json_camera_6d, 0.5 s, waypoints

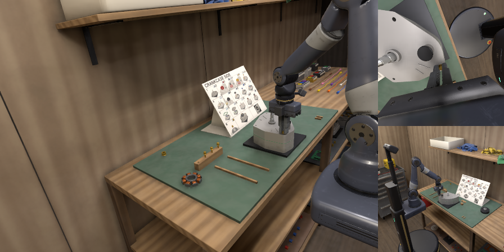R 381 16 987, 13 91 40, 62 24 -75, 9. Base. Camera 581, -13 -91 -40
{"arm": {"position": [0.381, 0.016, 0.987], "rotation": [0.775, -0.346, 0.530, 0.619, 0.242, -0.747], "gripper": 0.009}, "base": [0.000, 0.000, 0.000]}

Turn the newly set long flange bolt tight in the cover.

{"arm": {"position": [0.381, 0.016, 0.987], "rotation": [0.867, 0.098, -0.489, -0.482, 0.414, -0.772], "gripper": 0.000}, "base": [0.000, 0.000, 0.000]}
